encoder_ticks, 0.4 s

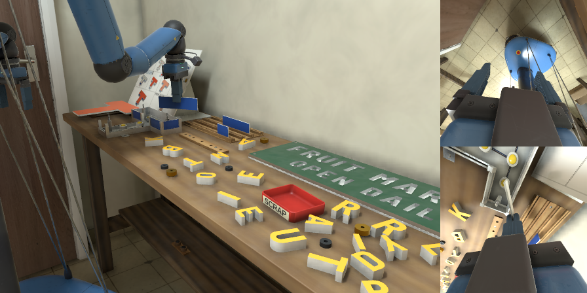R joints 1 13 97 0 -110 -96, 512 -222 109, 1 0 -100, 100 9 0, 2. L joints 6 -33 139 0 -106 0, 229 231 106, 0 0 -100, 10 -100 0, 94. Torso joints 743. Base. Camera -595 -892 360, 86 40 -32, 41 -91 -1
2056,2201,3149,2046,798,958,2,2112,1676,3629,2047,837,2046,94,743,0,0,2048

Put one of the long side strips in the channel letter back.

1925,2107,3271,2044,765,730,0,2113,1675,3629,2047,838,2045,94,743,0,0,2048
